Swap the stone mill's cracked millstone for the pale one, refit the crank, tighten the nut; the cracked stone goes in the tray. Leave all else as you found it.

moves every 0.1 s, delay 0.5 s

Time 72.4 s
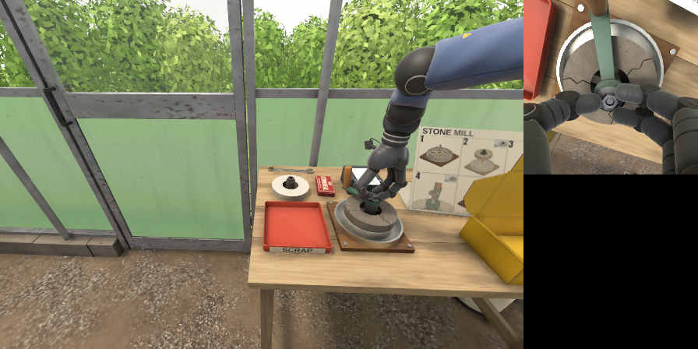C533 R583600375500600500598500519017t500476659i515516660m485515659e646477292 E507532

R498498499500548500500
R499498499500548500500t500501500e505509503
R499498500500548499500
R498499499500547499500
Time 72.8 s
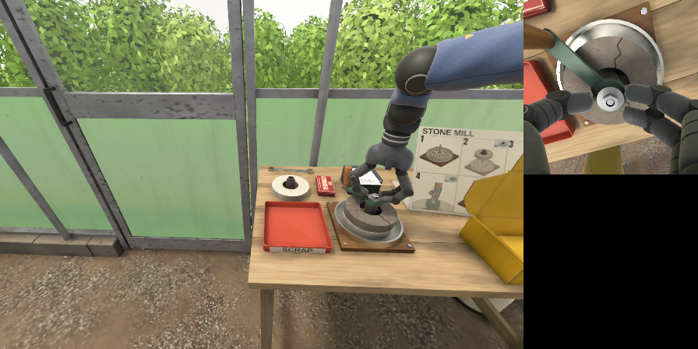C533 R584601375499600500587500450033t500469659i515525660m485525660e649482293 E507532

R499500499501547499500e505510502
R499498499501548500500
R499498499500547500500e504508502
R499499499500548500500
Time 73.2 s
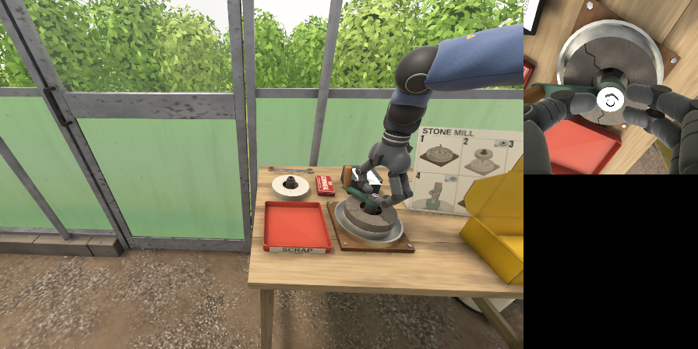C533 R583600375500600500531500405031t500472659i515525660m485526660e651485294 E507532

R498499500500547500500
R499499499500547500500e503508503
R499498499500548499500
R499498499500547499500
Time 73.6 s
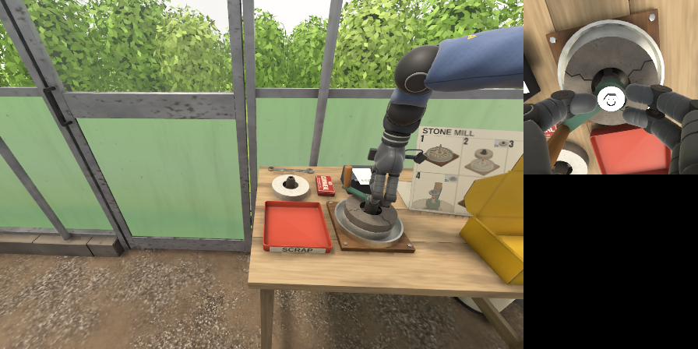C533 R583600375500600500461500408030t500473659i515525660m485526660e653488295 E507532

R499499499500548500500e504509502
R499499499500548500500
R499499499500548500500e503508502
R499500500500547499500
